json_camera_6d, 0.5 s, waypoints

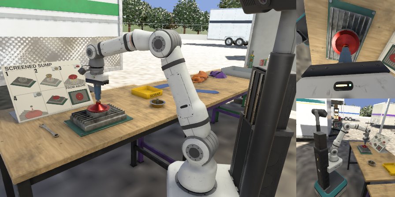R -251 -7 1023, -3 95 32, -87 -18 46, 0. Base. Camera 461, 3 -95 -32
{"arm": {"position": [-0.251, -0.007, 1.023], "rotation": [-0.490, 0.264, -0.831, -0.871, -0.182, 0.456], "gripper": 0.000}, "base": [0.000, 0.000, 0.000]}

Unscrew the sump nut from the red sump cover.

{"arm": {"position": [-0.251, -0.009, 1.023], "rotation": [-0.454, 0.271, -0.849, -0.890, -0.171, 0.422], "gripper": 0.024}, "base": [0.000, 0.000, 0.000]}
